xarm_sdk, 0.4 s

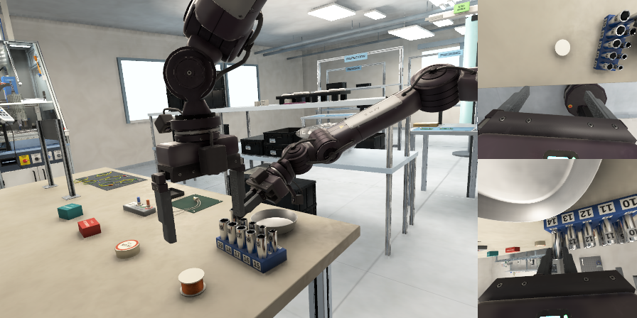R 647 209 875, 20 84 -50, -97 25 4, 19. L 472 398 966, 0 0 -100, 0 -100 0, 110. Camera 112 608 1133, 77 -60 -19, -62 -78 -8
right.set_servo_cartesian([646.6, 208.5, 875.1, 175.7, 60.0, -108.2])
right.set_gripper_position(144)
left.set_servo_cartesian([471.8, 398.0, 965.9, 179.9, 0.1, 0.0])
left.set_gripper_position(850)

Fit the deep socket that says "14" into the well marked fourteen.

right.set_servo_cartesian([646.8, 209.6, 863.6, 175.8, 60.0, -108.2])
right.set_gripper_position(0)
left.set_servo_cartesian([472.2, 398.3, 965.5, 179.9, 0.1, 0.0])
